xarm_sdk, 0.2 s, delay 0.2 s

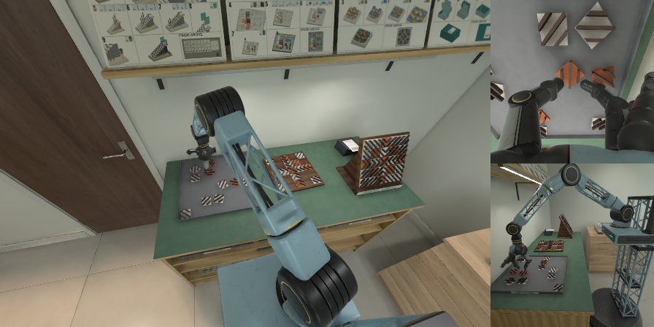R 821 224 68, 0 0 -100, 99 -13 -1, 30, tips 0 -28 176, 30 125 157, 0 26 178, -30 123 159. Base. Head -14 47. Camera 17 184 920, 66 -17 -73, -24 -97 0
arm.set_servo_cartesian([820.6, 224.1, 68.0, -179.7, -0.1, 82.5])
arm.set_gripper_position(167)
arm.move_thumb(0.0, -27.7, 175.9)
arm.move_index(30.3, 124.6, 157.0)
arm.move_middle(0.0, 25.5, 177.8)
arm.move_ring(-30.3, 122.8, 158.8)
base.move(0.0, 0.0, 0.0)
head.move(-14.2, 47.0)

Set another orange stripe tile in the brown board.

arm.set_servo_cartesian([819.8, 224.8, 50.6, -179.7, -0.1, 82.5])
arm.set_gripper_position(169)
arm.move_thumb(0.0, -28.1, 176.0)
arm.move_index(30.3, 124.9, 156.7)
arm.move_middle(0.0, 26.1, 177.9)
arm.move_ring(-30.3, 125.3, 156.4)
